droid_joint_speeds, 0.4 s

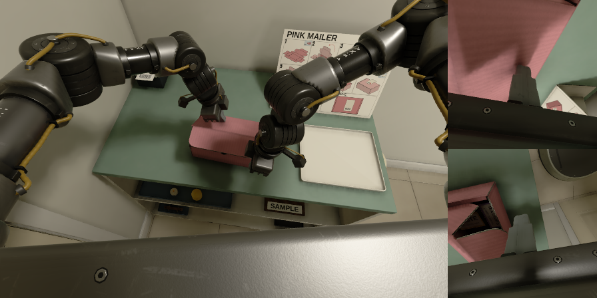R joints 91 18 -118 126 -58 -22 117, 383 -107 150, 7 16 -98, -97 26 -3, 0. L joints 80 4 -101 71 -58 -4 52, 575 -26 136, 10 -29 -95, 96 -21 16, 0. Torso joints 832. Base. Camera 116 -4 730, 49 -3 -87, -6 -100 0

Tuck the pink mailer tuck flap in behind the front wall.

[-0.10, -0.31, 0.15, -0.59, 0.09, 0.39, -0.14, 1.00, -0.01, 0.00, -0.01, -0.01, 0.01, 0.00, -0.02, 1.00, 0.003, 0.000, 0.000, 0.000]
